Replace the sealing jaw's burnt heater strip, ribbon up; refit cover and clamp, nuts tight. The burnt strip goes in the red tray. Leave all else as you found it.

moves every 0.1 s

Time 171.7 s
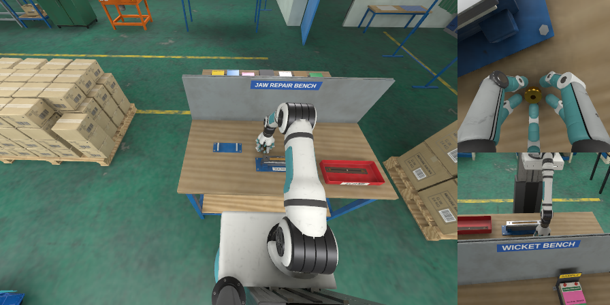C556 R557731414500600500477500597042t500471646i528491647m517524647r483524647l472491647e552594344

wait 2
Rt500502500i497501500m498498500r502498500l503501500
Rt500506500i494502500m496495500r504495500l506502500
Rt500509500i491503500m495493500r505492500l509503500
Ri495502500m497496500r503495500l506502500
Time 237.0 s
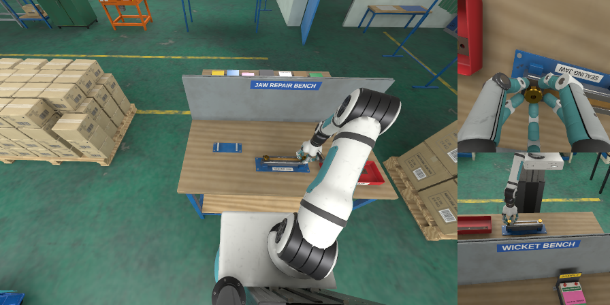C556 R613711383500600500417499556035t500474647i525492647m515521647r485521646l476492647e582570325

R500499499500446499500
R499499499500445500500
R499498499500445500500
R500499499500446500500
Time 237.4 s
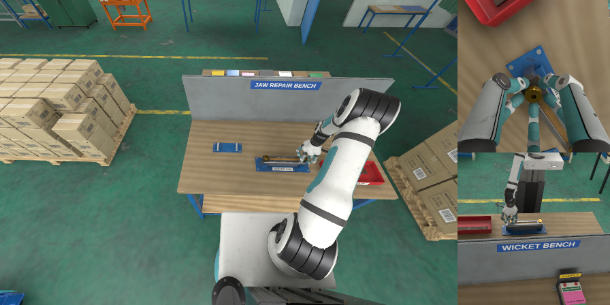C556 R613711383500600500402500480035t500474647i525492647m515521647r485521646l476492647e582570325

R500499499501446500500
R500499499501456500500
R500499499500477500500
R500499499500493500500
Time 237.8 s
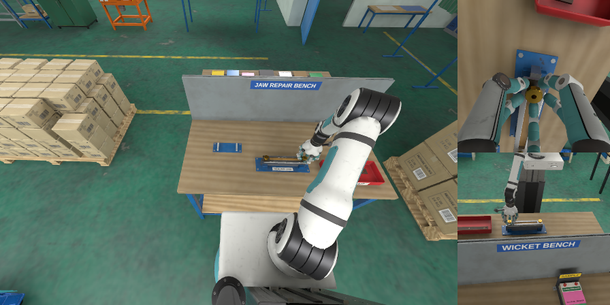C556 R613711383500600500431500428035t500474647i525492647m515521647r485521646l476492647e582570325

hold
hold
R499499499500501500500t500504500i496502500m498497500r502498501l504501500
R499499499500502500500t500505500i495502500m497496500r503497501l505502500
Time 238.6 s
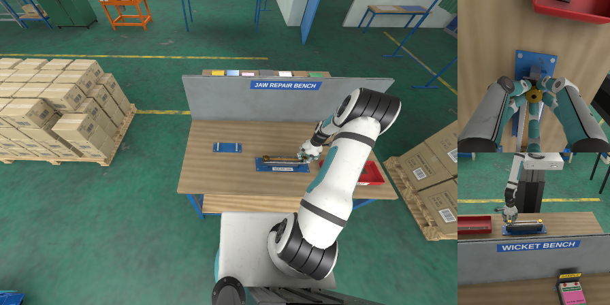C556 R613711383500600500426500433025t500479647i520493648m512516648r488517647l481494647e582570325

R499500499500530500500t500511493i483506489m490487490r509486490l516504490
R500499499500545500500i484506491m490488492r508488492l515504492
R500498499500552500500i484507490m490488491r509488491l515504491
R499498499500553500500t500512494i482508489m489486490r510486491l517504490
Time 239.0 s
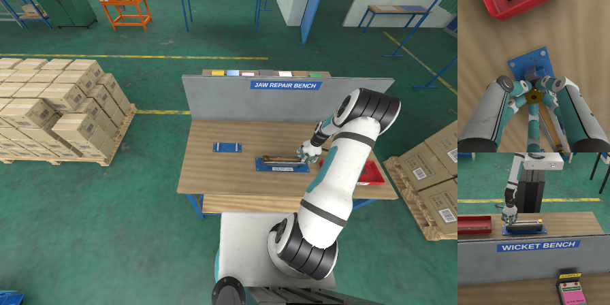C556 R613711383500600500401500484023t500481646i519493646m512515646r488516646l482495646e582570325

R499498499500554500500t500513493i480509488m488484488r512484489l519505488
R499498499500554500500t500514492i480509487m487484488r512484488l520505488
R499498499500554500500
R499498499500553500500l520504488
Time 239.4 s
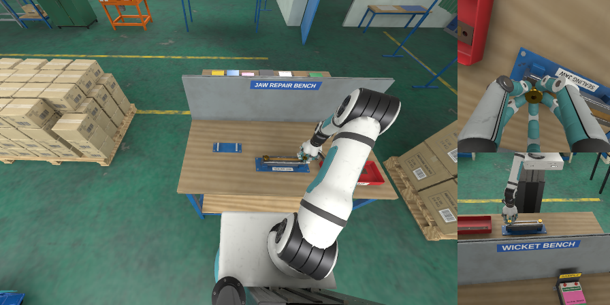C556 R613711383500600500419500559022t500481646i519493646m511515646r488516645l482495646e582570325

R499498499500553500500
R499498499500554500500
R499498499500554500500
R499498499500553500500
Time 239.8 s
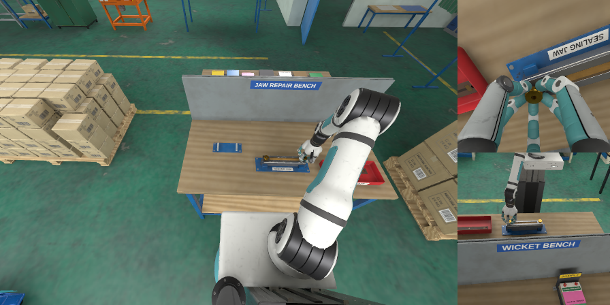C556 R613711383500600500484500599022t500481646i519493646m511515646r488515645l482494646e582570325

R499498499500553500500
R499498499500554500500
R499498499500554500500
R499498499500553500500
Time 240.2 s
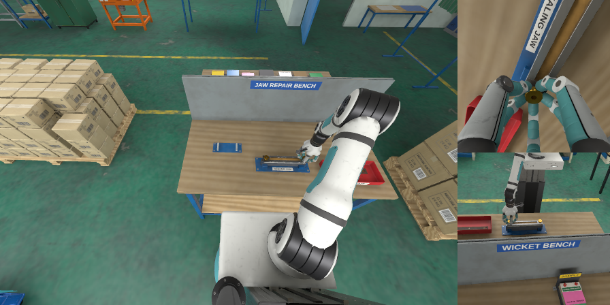C556 R613711383500600500559500581022t500481645i519493646m511516646r488515645l482495646e582570325

R499498500500553500500i481510488r513485489l521503488
R499498500501554500500
R499498499501554500500
R500498499500553500500
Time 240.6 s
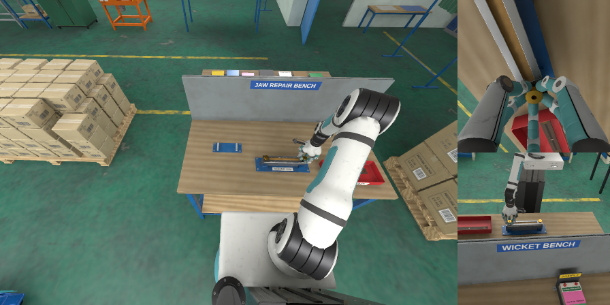C556 R613711383500600500599500516023t500481645i519494646m511516646r488516646l482494646e582570325

R500498500500553500500
R499498500500554500500
R499498499500554500500
R500498499500554500500
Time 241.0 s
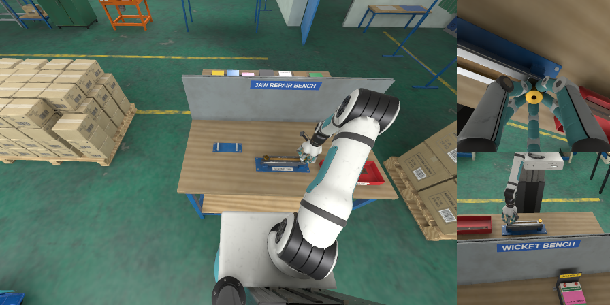C556 R613711383500600500581500442023t500481645i519494646m511516646r488516646l482494646e582570325

R500498499500553500500
R499498499501553500500
R499498499500554499500m488483488r514485489
R500498499500554500500
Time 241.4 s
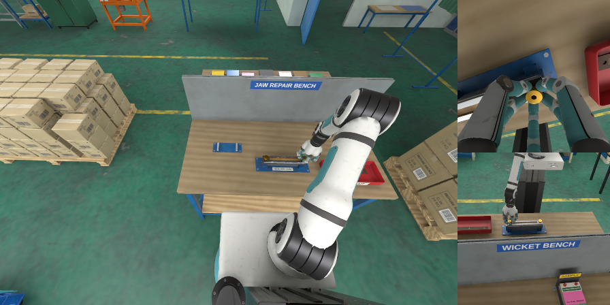C556 R613711383500600500516500401023t500481645i519494646m511516646r488516646l482494646e582570325

R500498499500543500500
R499498499500523500500
Rt500511494i483509489m490485490r513487490l518503490
Rt500509496i486508492m492488493r510490493l514501493
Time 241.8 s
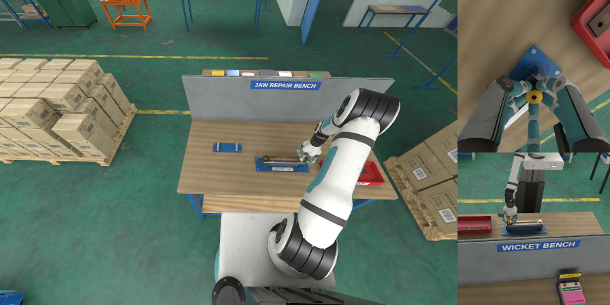C556 R613711383500600500476500403023t500481645i519493646m512516646r488516646l482494646e582570325

hold
Rm492488492
R500498499t500507496i488507493m493490493r508492494l512501494
Rt500503499i495503498m497496498r503497498l505501498
R500498499500499500500t500499500i501500500m500500501r500501500l499500500
R500498499500497500500m501500500
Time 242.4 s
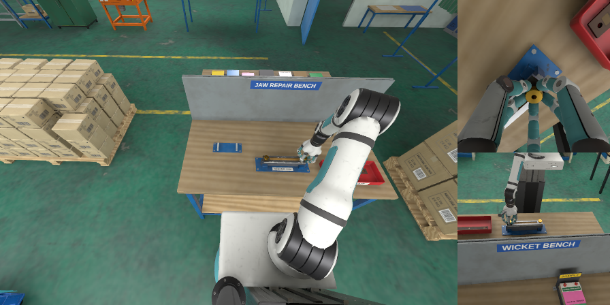C556 R613711383500600500478500403026t500479646i521493647m512517647r487517646l480494646e582570325

R499499499500493500500m500500499r500501500
R499499499501477500500t500499499i501500499m501501499l500500499
R500499499501458500500t500497499i502499499m502502499r499502499l498499499
R500499499500448500500t500496500i503499500m502502500r498503500l497499500
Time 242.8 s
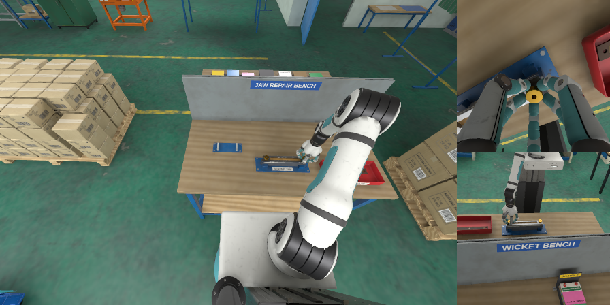C556 R613711383500600500520500402030t500477646i522493646m514519646r487518646l479493646e582570325

R500499499500446500500t500498500m502502500r498502500
R500499499500446500500m501501500r499501500
R500499499500445500500m501501500l498499500
R499499499500445500500t500499500r500501500
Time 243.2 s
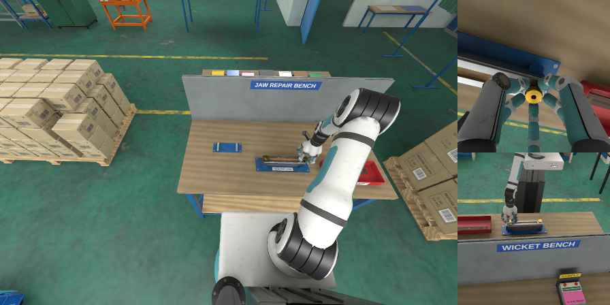C556 R613711383500600500584500446034t500475646i524492646m515520646r485520646l477493646e582570325

R499499499500446500500t500499501l498499501
R500499499501446500500r499501501
R500499499501445500500
R500499499500445500500i501500500
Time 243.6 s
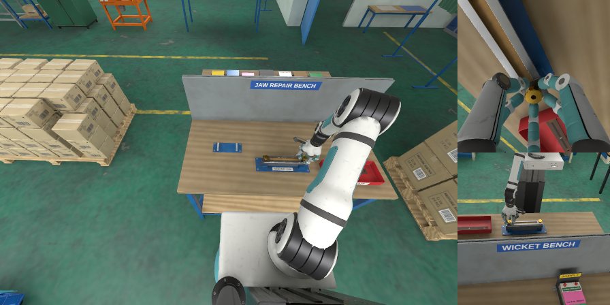C556 R613711383500600501597500523035t500474647i524492646m515521646r485521647l475492647e582570325

R500499499500446500500
R500499499500446500500
R500499499500446500500
R499499499500446500500
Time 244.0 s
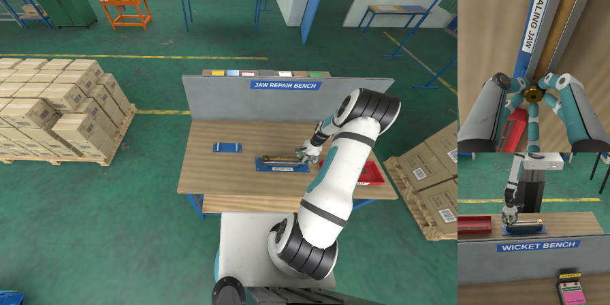C556 R613711383500600500552500586036t500474647i525492647m515521646r484521647l475492647e582570325

R499499499500445500500
R500499499500445500500
R500499499500446500500
R500499499500446500500
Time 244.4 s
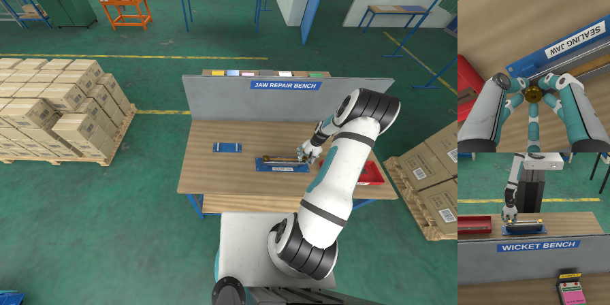C556 R613711383500600500475500597036t500474647i525492647m515521646r484521647l475492647e582570325

R500499499500445500500
R500499499501445500500
R499499499501446500500
R499499499500446500500
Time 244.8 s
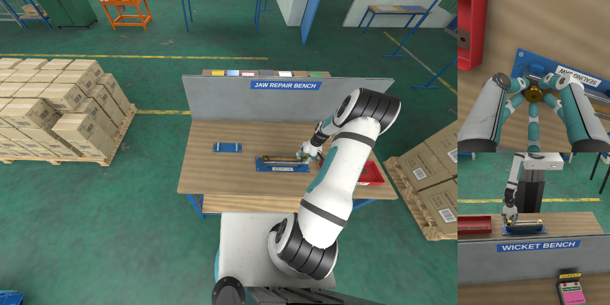C556 R613711383500600500413500549036t500474647i525492647m515521646r484521647l475492647e582570325

R500499499500446499500
R500499499500446500500
R500498499500445500500
R500499499500445500500
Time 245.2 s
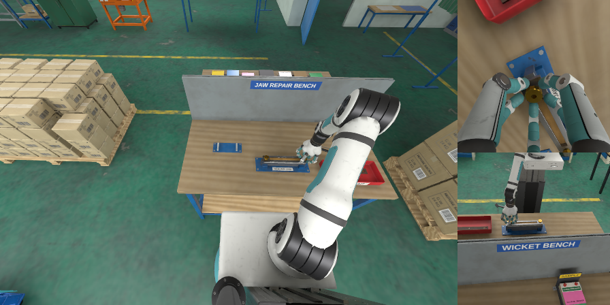C556 R613711383500600500404500472036t500474647i525492647m515521646r484521647l475492647e582570325

R500499499501446500500
R499499499501454500500
R499499499500474500500
hold
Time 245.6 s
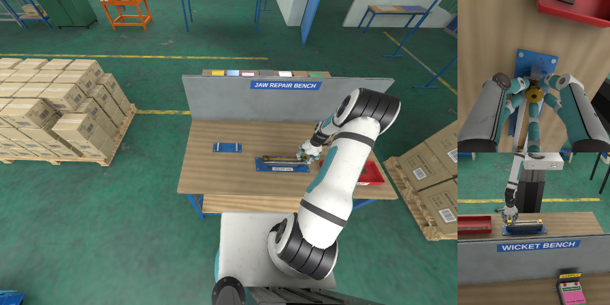C556 R613711383500600500432500427036t500474647i525492647m515521646r484521647l475492647e582570325

R500499499
hold
Rt500503500i497501500m499499500r502497500l503501500
R500499499500501500500t500505500i495501500m497497500r503496500l505502500
R500499499500502500500t500505500r504495500l505502500
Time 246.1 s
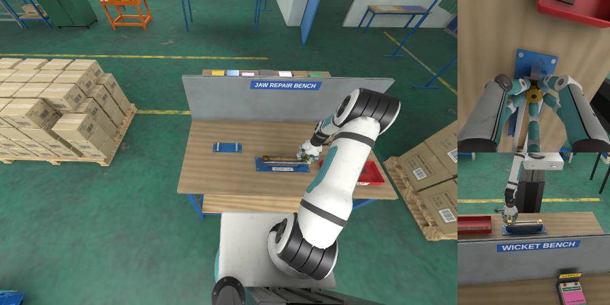C556 R613711383500600500431500428030t500478647i522493647m514519646r486519647l478493647e582570325

R500499499500503500500t500505500i495502500m497497501r504495500l506502500
R499499499501505500500t500500499i495502500m497496501
R499499499501509500500t500500499i499500500m497496500r501499499
R500500498500519500500t500507497i492503496m495493496r505492495l508503496
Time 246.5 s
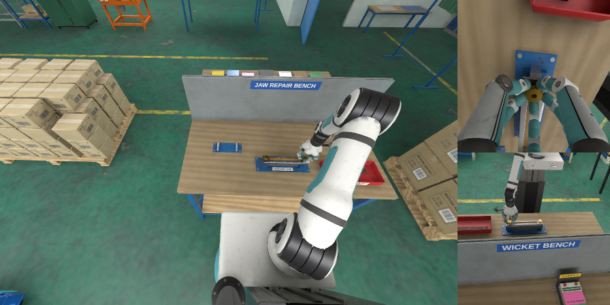C556 R613711383500600501423500436027t500478647i520492648m512517648r488517648l481494648e582570325

R500500499500535500500t500514494i484506490m491488490r510485490l516505490
R500500499500548500500t500518491i478509486m487482486r514479486l523507485
R499499499500553500500r513479486l522506486
R499499499500554500500r512479486
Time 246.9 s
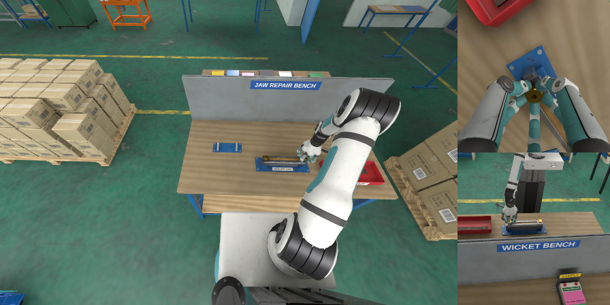C556 R613711383500600500400500499023t500480646i518493646m512516646r490517647l483495646e582570325

R499499499500554500500r511479486
R499499499500553500500i480509487
R499499499500553501500
R499499499500554501500
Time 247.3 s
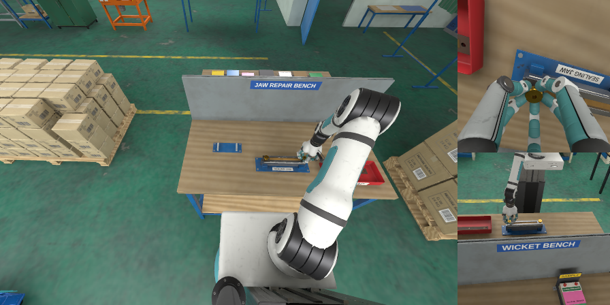C556 R613711383500600500429500570023t500480646i518493646m511516646r490516647l482495646e582570325

R499499499500554500500
R499499499500553500500
R499499499500553500500i480510487r510478486l522505486
R499499499500554501500
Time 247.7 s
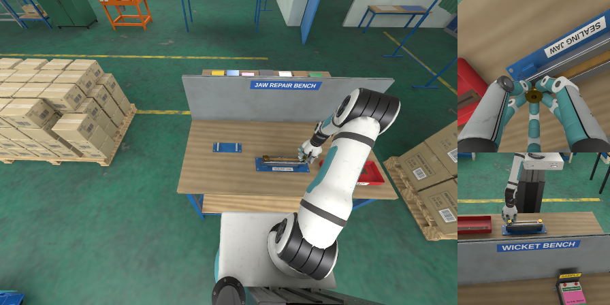C556 R613711383500600500499500600023t500480646i518493646m511516646r489516647l482494647e582570325

R499499499500554501500
R499499500500554500500
R499499500500553500500
R499498500501553500500i480508487m490481487
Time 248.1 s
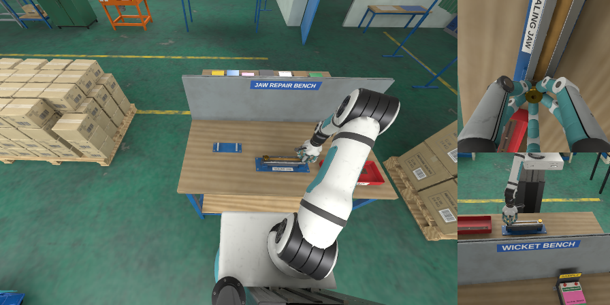C556 R613711383500600500570500572023t500480646i518495646m510517646r488515647l483493646e582570325

R499498500501554500500
R499499500500554500500i480507487m491481487r512480486l521508486
R499499500500553500500
R499498500500553500500
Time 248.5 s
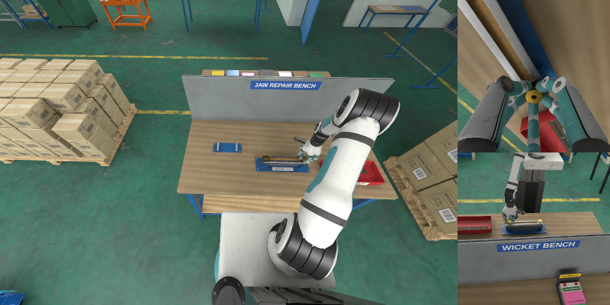C556 R613711383500600499600500501023t500480646i518494646m510517646r488516647l483494646e582570325

R500498499501554500500
R500499499501554499500
R500498500500554499500
R499498500500553500500m491480487
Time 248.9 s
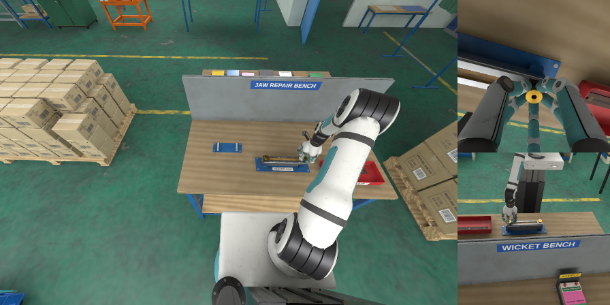C556 R613711383500600500571500430023t500480646i518494646m511517646r488516647l483494646e582570325

R500499499500553500500
R500499499500554500500
R500498499500554499500
R500498499500553499500
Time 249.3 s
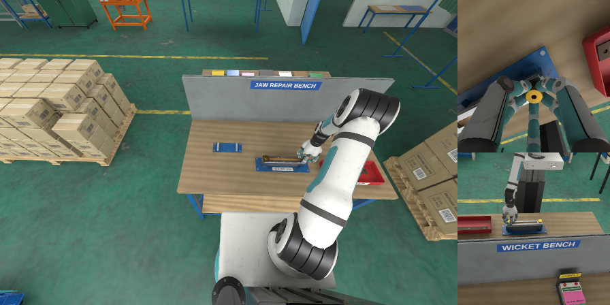C556 R613711383500600500501500400023t500480646i518494646m511516646r489516647l483494646e582570325

R500498499500538500500
R500498499500517500500
hold
hold
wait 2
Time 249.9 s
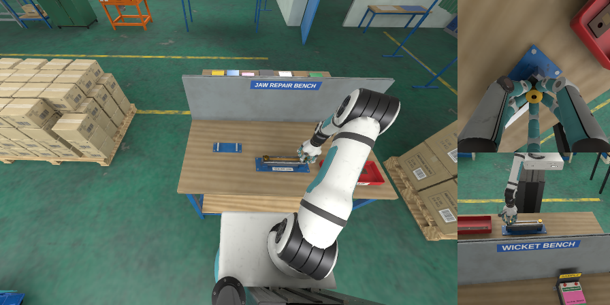C556 R613711383500600500477500403023t500480646i518494646m511516646r489516647l483494646e582570325

hold
hold
Ri480507487m492480487r511479486l521508486
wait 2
R500498499500499500500t500511495i486505493m494487493r507486492l514505492
R500498499500498500500t500503499i497501499m499497499r502496499l504501499
R500498499500497500500t500499500i501500500m500501500r500501500l499500500
R500498499500493500500
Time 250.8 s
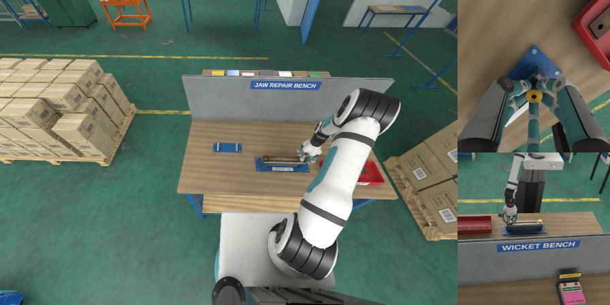C556 R613711383500600500479500402026t500479647i520494647m511518647r488517648l481493647e582570325

R500499499500475500500t500499499i500500499m501500499r500500499l500500499
R500499499500456500500i500500499m501500499r500500499l500500499
R499499499500447500500t500497499i503498499m503502499r498503499l497500499
R499499499500446500500t500496500i504498500m503503500r497504500l496500499
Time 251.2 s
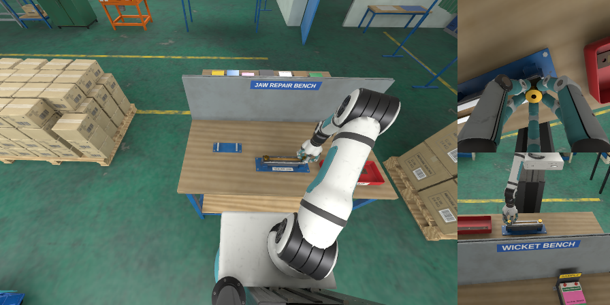C556 R613711383500600500532500405029t500478646i521493646m513519646r487518647l479492647e582570325

R500499499501446500500i504498500m502502500r498504500
R500499499501446500500i502499500l497499500
R500499498500446500500i501500501r500501500
R500499499500445500500m501500501
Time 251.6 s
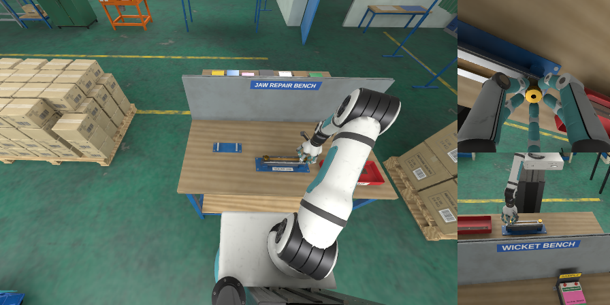C556 R613711383500600500590500457036t500474646i525492646m514521646r485522647l476492646e582570325

R500499499500445500500r500499500
R499499499500446500500
R499499499500446500500
R500499499500446500500
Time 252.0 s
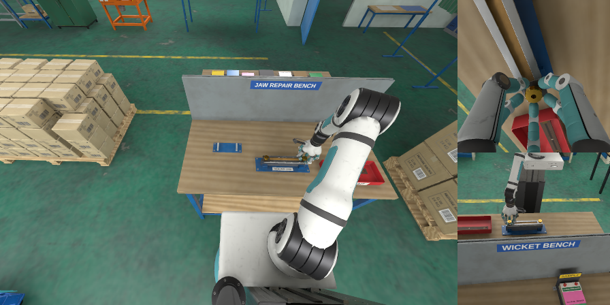C556 R613711383500600500594500535036t500474646i525492647m515521647r485521647l475492646e582570325

R500499499500446500500
R500499499500446500500
R500499499500445500500
R500499499500445500500
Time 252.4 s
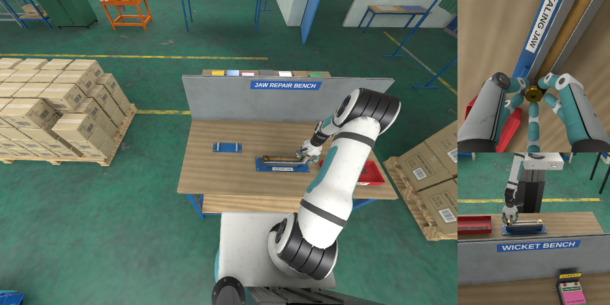C556 R613711383500600500541500591036t500474646i525492647m515521647r485521647l475492646e582570325

R499499499500446500500
R499499499500446500500
R500499499500446500500
R500499499500446500500
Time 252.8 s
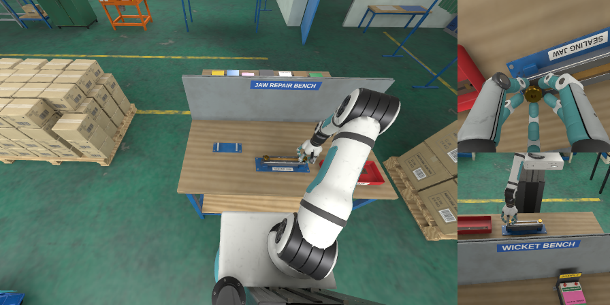C556 R613711383500600500463500593036t500474646i525492647m515521647r485521647l475492646e582570325

R500499499500445500500
R500499499500445500500
R500499499501446500500
R499499499501446500500
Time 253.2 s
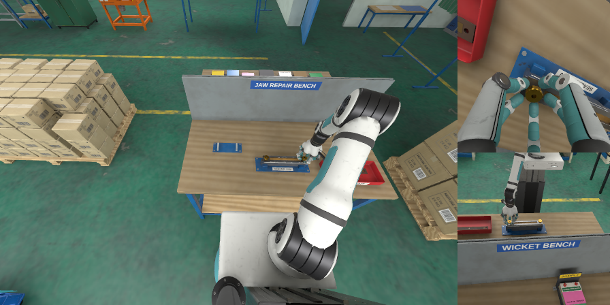C556 R613711383500600500408500538036t500474646i525492647m515521647r485521647l475492646e582570325

R499499499500446500500
R500499499500446500500
R500499499500445500500
R500499499500445500500
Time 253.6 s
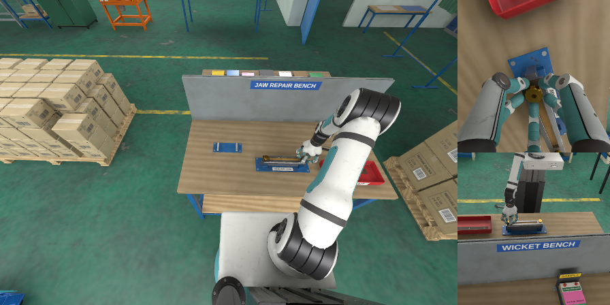C556 R613711383500600500408500460036t500474646i525492647m515521647r485521647l475492646e582570325

R500499499500456500500
R500499499501477500500
hold
hold
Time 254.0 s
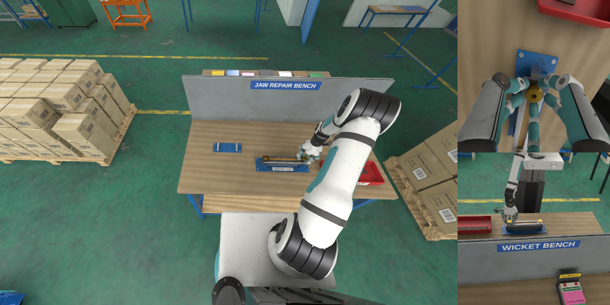C556 R613711383500600500431500427036t500474646i525492647m515521647r485521647l475492646e582570325

R499499499500500500500
hold
Rt500502501i496501500m498497500r502497500l502501501
R500499499500501500500t500504501i495502500m497496500r503496500l504501501
R500499499500502500500t500505500i494502500m497496500r503496500l504502500
R500499499500503500500t500506500i494502500m496495500r503495500l506502500
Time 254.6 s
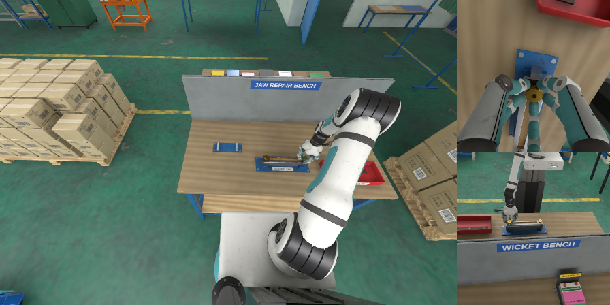C556 R613711383500600500430500428028t500478647i521493647m513518647r487518647l478493647e582570325

R500499499500505500500t500502499i497501499m498498499r501498499l503501499
R500500499500510500500t500506497i491503495m494492495r505493496l508503496
R499500499500521500500t500510494i486505491m491488491r508489492l513504492
R499499499500537500500t500511494i485506491m490487491r509487491l515505491
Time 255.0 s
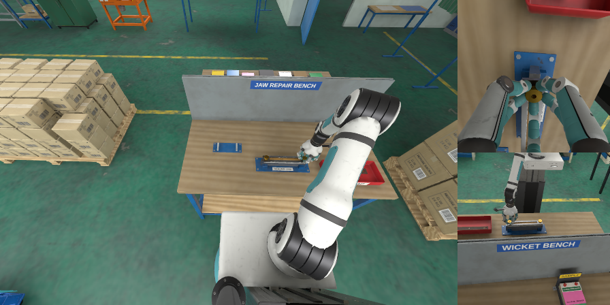C556 R613711383500600500419500441024t500480646i519494647m513517647r488516646l481494646e582570325

R500499499500549500500
R500498499500553500500t500511494i484506490m489486490r509487491l515505491
R499498499500554500500t500513493i481506489m488484489r511485490l517506490
R499498499500554500500t500514492i480507487m486482487r512483488l519507488
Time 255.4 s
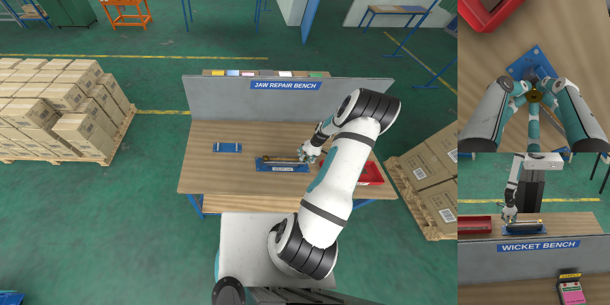C556 R613711383500600500401500511023t500481646i518494646m512516646r489516646l482494646e582570325

R499498499500553500500
R499498499500553500500
R499498499500554500500
R499498499500554500500
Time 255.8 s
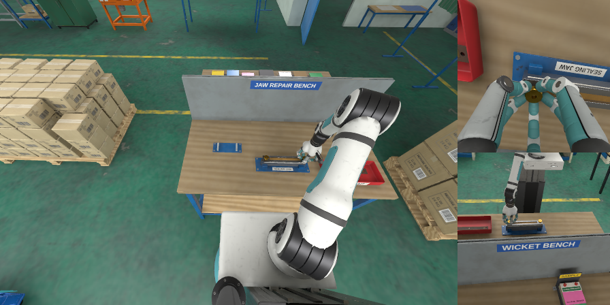C556 R613711383500600500438500578023t500481646i518494646m512516646r489515646l482494646e582570325

R499498499500553500500
R500498499500553500500
R500498499500554500500
R500498500500554500500
